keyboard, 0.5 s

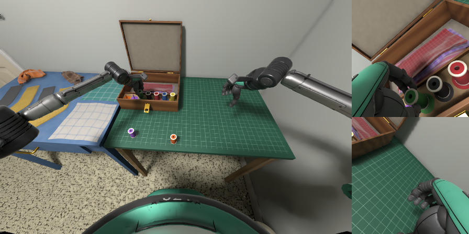R 239 372 395, 0 100 1, -14 -1 99, 60, tips 15 9 124, 21 84 125, 4 85 126, -13 85 122, -28 87 110. L -208 445 525, 0 100 3, -9 3 -100, 21, tips 14 -29 125, 23 -66 125, 6 -64 125, -10 -43 56, -22 -42 51. Base. Head 0 48. Camera 546, 0 79 61, 100 0 0

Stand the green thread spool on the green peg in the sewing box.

R> x1 L> f10 x15
